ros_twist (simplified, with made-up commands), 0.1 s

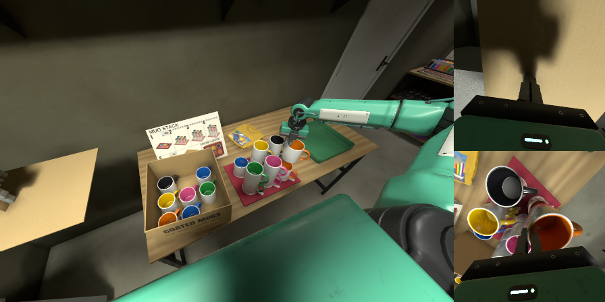R 497 -498 262, 1 0 -100, -61 -79 0, 6. L 557 512 359, -1 0 -100, 2 -100 0, 2. Base. Head -22 48. Camera 128 -30 797, 62 -25 -75, -37 -93 0

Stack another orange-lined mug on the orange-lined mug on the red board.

right_twist: {linear: {x: 0.005, y: 0.003, z: -0.168}, angular: {x: -0.02, y: 0.01, z: -0.04}}
right_gripper: {position: 0.000}
left_twist: {linear: {x: 0.000, y: 0.000, z: 0.000}, angular: {x: 0.00, y: 0.00, z: 0.00}}
left_gripper: {position: 0.000}
cmd_vel: {linear: {x: 0.000, y: 0.000}, angular: {z: 0.00}}
head: {pan: 0.00, tilt: 0.00}
